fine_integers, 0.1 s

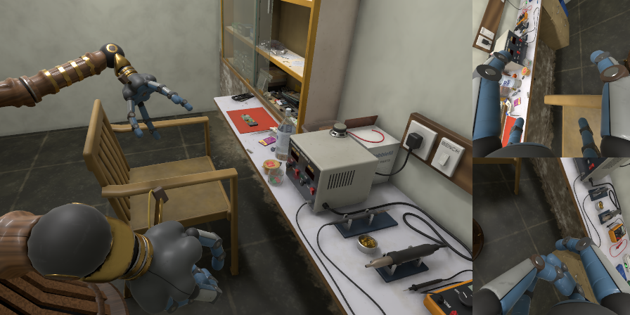R 544 -308 126, 55 26 -79, 44 -90 1, 0, tips 0 33 121, 25 0 179, 0 0 157, -25 0 179. L 530 286 171, 49 -61 -62, -80 -60 -5, 195, tips 0 110 179, 110 0 179, 0 -110 179, -110 0 179. Camera 496 -652 609, 24 80 -55, 96 -29 0
54375,-30832,12635,-27784,-6472,-9522,0,0,3309,12084,2505,3,17903,-1,-31,15728,-2502,2,17902,53024,28598,17087,22601,-11661,11322,19540,0,10979,17881,10986,1,17877,2,-10987,17877,-10987,2,17877

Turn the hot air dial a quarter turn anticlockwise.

54364,-30788,10674,-27780,-6469,-9541,0,0,3409,11884,2511,3,17914,-1,-831,14828,-2511,2,17914,53015,28643,15217,22598,-11668,11326,19540,0,10979,17881,10986,1,17877,1,-10987,17877,-10987,2,17877
